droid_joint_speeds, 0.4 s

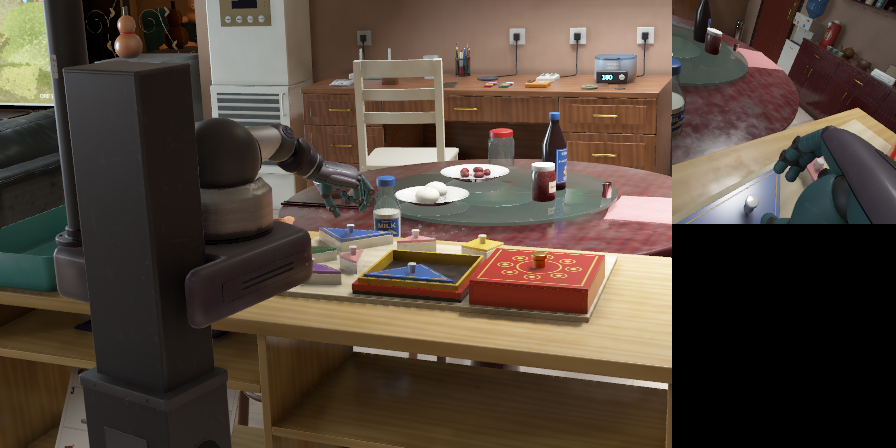R joints -60 97 -86 54 54 43 73, 742 281 101, 34 6 -94, 70 -68 22, 40, tips 15 19 124, 24 74 126, 6 74 125, -10 40 66, -22 39 60. Torso joints 763. Base. Camera -996 -1000 639, 77 58 -26, 59 -80 -5

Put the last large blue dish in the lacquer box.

[0.17, 0.13, -0.06, -0.34, -0.06, 0.06, 0.24, 0.75, -0.002, 0.006, 0.000, 0.000, -0.015, 0.000, 0.000, -0.012, 0.000, 0.000, 0.000, 0.000, 0.000, 0.000, 0.000, 0.000, 0.000, 0.000, 0.000]
